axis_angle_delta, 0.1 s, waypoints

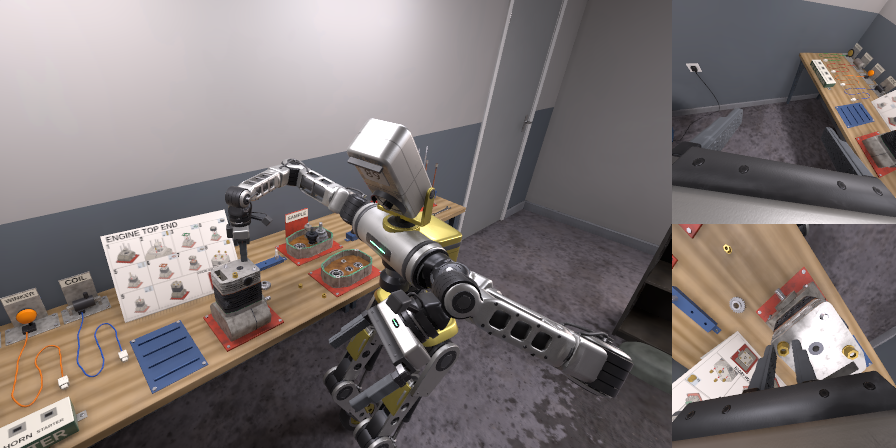R 408 -324 239, 0 0 -100, 25 97 0, 23. L 404 347 422, 80 -17 -58, -21 -98 1, 110. Base. Camera 619 680 893, -42 -77 -47, -89 46 4

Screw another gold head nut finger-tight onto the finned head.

right position: 0.0 0.0 0.0; rotation: -0.14 -0.01 -0.99 0.4; gripper: 0.0
left position: 0.0 0.1 0.0
base: 0.0 0.0 0.0
